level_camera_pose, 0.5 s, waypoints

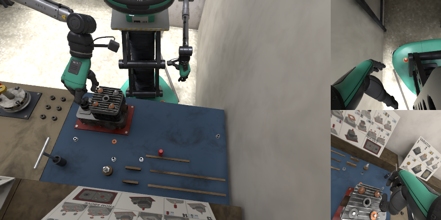R -221 518 333, 4 100 -1, -37 0 -93, 12, tips 17 28 107, 17 67 108, 7 43 74, -10 41 66, -21 39 60. L 126 886 774, -30 76 58, -47 -65 60, 96, tips 15 12 123, 21 -106 124, 4 -106 125, -13 -107 122, -28 -104 102. Base. Camera 1522, 5 87 48, 100 -6 0
R445629333504600499463500407012t500500500i500500500m500500500r500500500l500500500 L532722443470576558453435560096t500500500i500500500m500500500r500500500l500500500 B500500500

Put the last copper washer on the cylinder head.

Rm500500499 B527504525
